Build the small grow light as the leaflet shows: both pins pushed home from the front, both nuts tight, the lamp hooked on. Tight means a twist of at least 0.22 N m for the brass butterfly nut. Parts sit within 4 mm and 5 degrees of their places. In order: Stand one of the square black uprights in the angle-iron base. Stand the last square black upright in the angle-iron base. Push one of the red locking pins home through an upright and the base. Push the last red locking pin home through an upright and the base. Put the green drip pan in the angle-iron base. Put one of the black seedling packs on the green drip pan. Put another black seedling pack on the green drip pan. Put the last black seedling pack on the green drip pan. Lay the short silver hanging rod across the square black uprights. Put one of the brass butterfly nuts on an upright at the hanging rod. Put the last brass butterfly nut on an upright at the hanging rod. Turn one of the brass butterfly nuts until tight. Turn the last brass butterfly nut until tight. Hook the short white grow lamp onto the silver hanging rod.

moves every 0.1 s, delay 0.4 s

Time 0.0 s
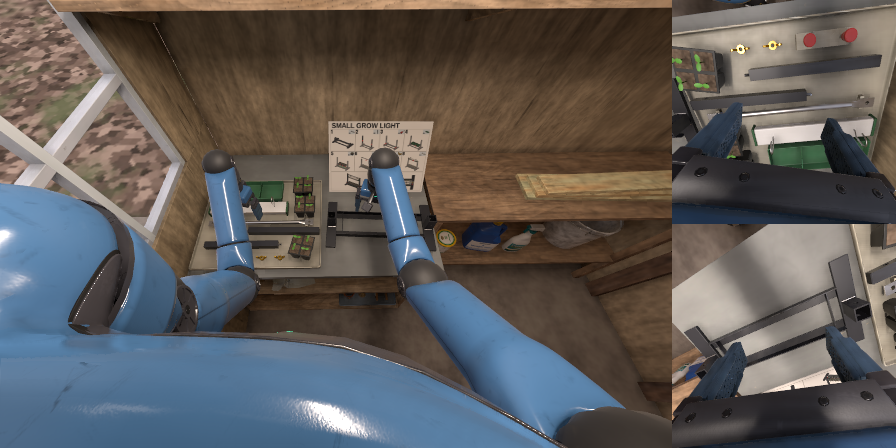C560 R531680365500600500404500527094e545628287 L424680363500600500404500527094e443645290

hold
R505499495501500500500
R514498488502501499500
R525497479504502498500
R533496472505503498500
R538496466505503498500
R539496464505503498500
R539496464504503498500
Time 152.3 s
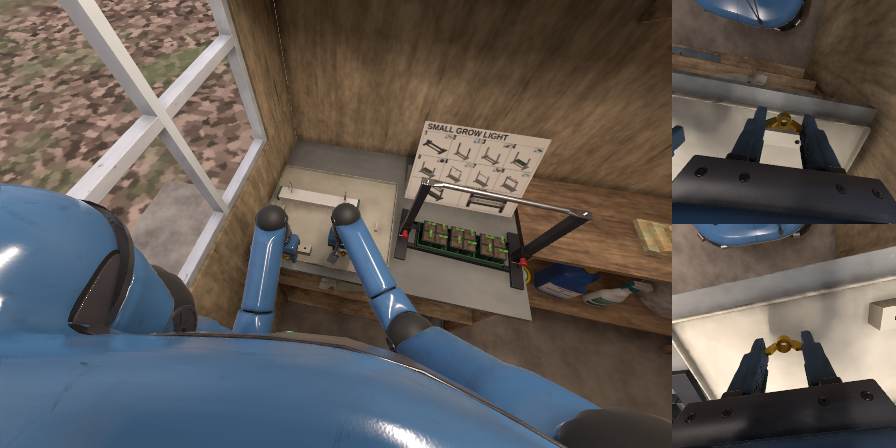C560 R507700336500600500403500522041e539643263 L461691328500600500402500521041e451652251

R500480500e500480500 L501479500e500480500
R500481500e500480499 L500481500e500480500
R500480500e500480499 L499481500e500480500
R500480500e500480499 L500480500e500480500
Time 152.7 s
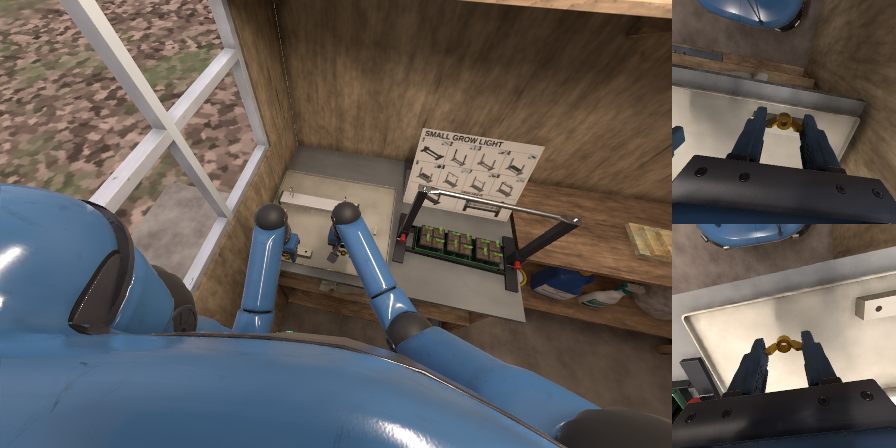C560 R506698336500600500403500522041e539643263 L461690328500600500402500521041e451652251

R500482500e500480499 L500482500e500480499
R500488500e500481499 L500488500e500481498
L500495499
hold
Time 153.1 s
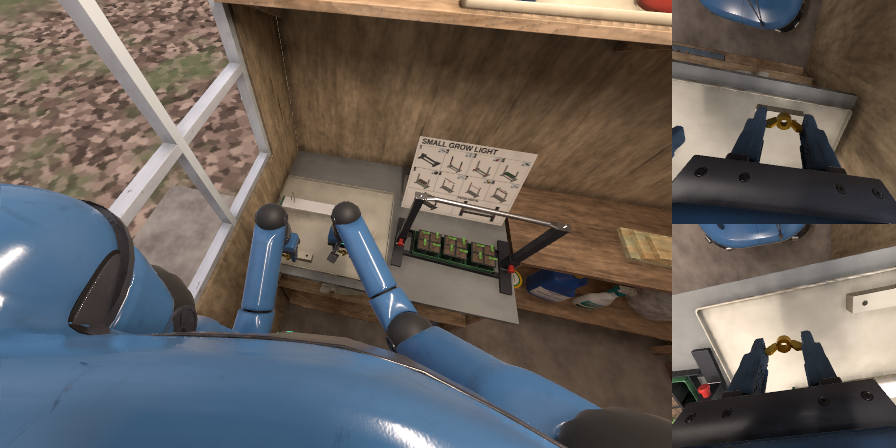C560 R506698336500600500403500522041e539643263 L461690328500600500402500521041e451652252

hold
hold
R501499499 L502498501
R510499498 L510496506502500499500
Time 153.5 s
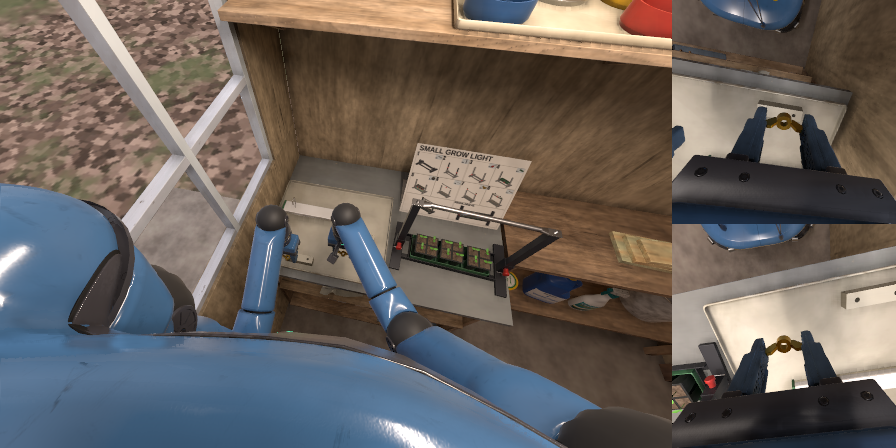C560 R506700336500600500403500522041e539643263 L461692328500600500402500521041e451652251

R521499497501501500500 L520493511504499499500
R535499495502501500500 L533490516504498498500
R547497494503500500500 L543488520505497498500
R552495493503500499500 L547486522505496497500
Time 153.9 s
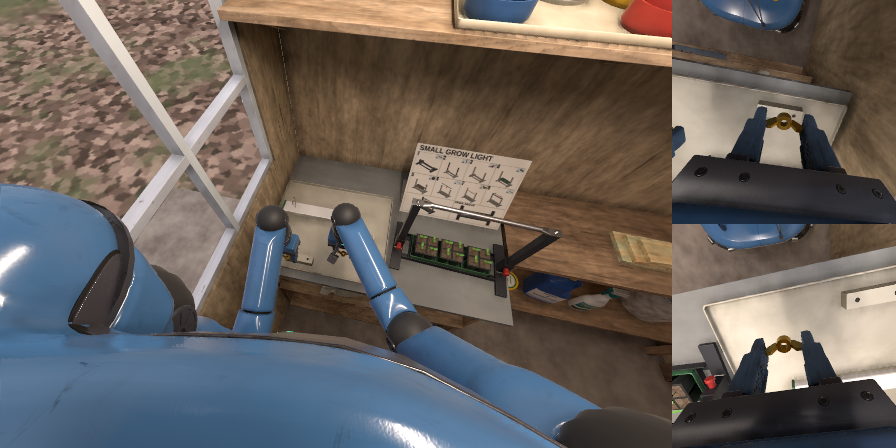C560 R507700336500600500403500522041e539643263 L461691328500600500402500521041e451652251

R552493493503500498500 L547486521504495497500
R551491493504500497500 L547485520504494497500
R551488494505500497500 L546484519503493497500
R550486494505500497500 L546483518503493497500
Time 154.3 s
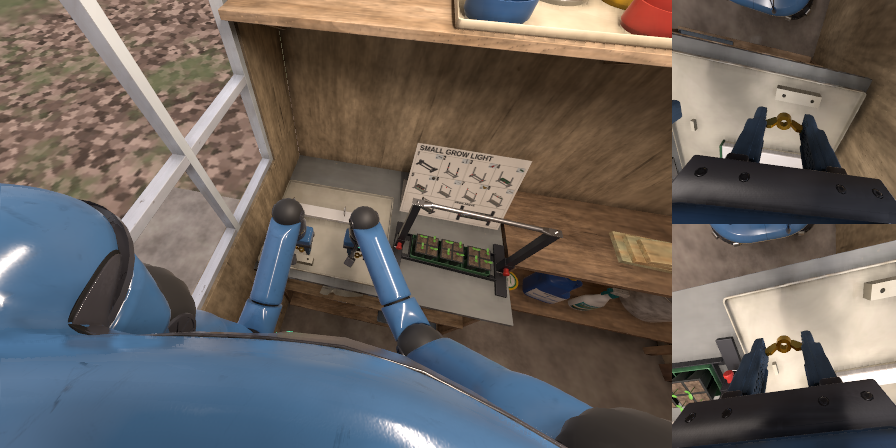C560 R521699334499600503403499523041e546647256 L475688335502600506402501518041e453652258

R550484495505500496500 L546482517502493497500
R550482495505500496500 L546480516502493497500
R550481496505500496500 L546479515502493497500
R550480497505500496500 L546479515501493497500
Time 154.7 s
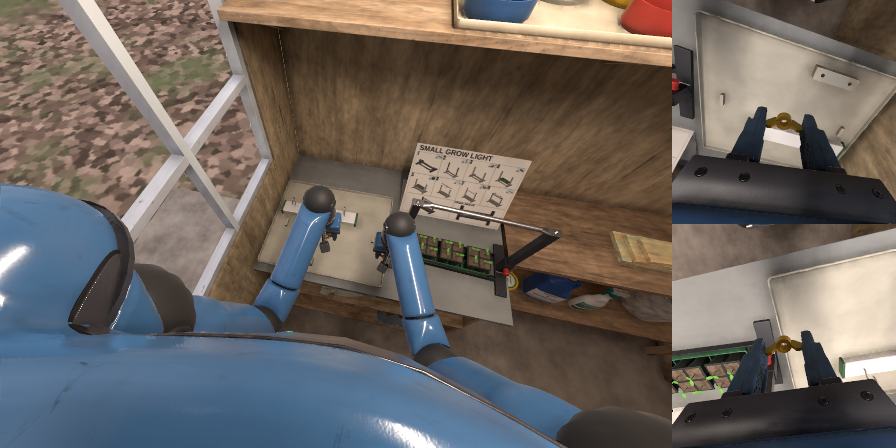C560 R544695331502600509403500523041e553650247 L495681344505599512401503509041e459651270

R549478498505500496500 L545478514500492498500
R548477499505500496500 L544476513500492498500
R548477500504500496500 L544475512500492498500
R548476500504500496500 L544474511499493498500
